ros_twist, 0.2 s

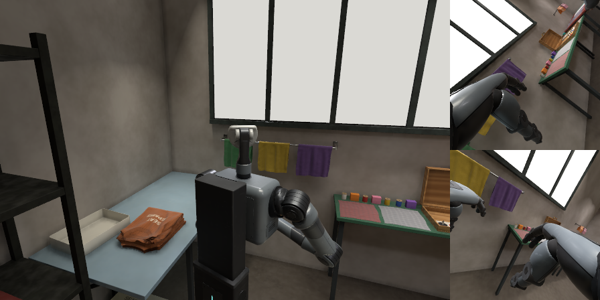R 461 -20 976, 50 9 -86, 82 -35 45, 74, tips 16 1 124, 28 92 125, 6 92 125, -17 93 121. L 607 147 960, 58 -2 -81, -72 44 -53, 90, tips 17 7 124, 28 -100 125, 6 -100 125, -17 -101 121. Base. Camera -787 -546 1680, 77 59 -26, 61 -79 -1

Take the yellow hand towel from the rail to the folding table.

right_twist: {linear: {x: 0.000, y: 0.000, z: 0.000}, angular: {x: 0.00, y: 0.00, z: 0.00}}
right_gripper: {position: 0.074}
right_thumb: {thumb_x: 0.000, thumb_y: 0.000, thumb_z: 0.000}
right_index: {index_x: 0.000, index_y: 0.000, index_z: 0.000}
right_middle: {middle_x: 0.000, middle_y: 0.000, middle_z: 0.000}
right_ring: {ring_x: 0.000, ring_y: 0.000, ring_z: 0.000}
left_twist: {linear: {x: 0.000, y: 0.000, z: 0.000}, angular: {x: 0.00, y: 0.00, z: 0.00}}
left_gripper: {position: 0.090}
left_thumb: {thumb_x: 0.000, thumb_y: 0.000, thumb_z: 0.000}
left_index: {index_x: 0.000, index_y: 0.000, index_z: 0.000}
left_middle: {middle_x: 0.000, middle_y: 0.000, middle_z: 0.000}
left_ring: {ring_x: 0.000, ring_y: 0.000, ring_z: 0.000}
cmd_vel: {linear: {x: 0.288, y: 0.000}, angular: {z: 0.00}}
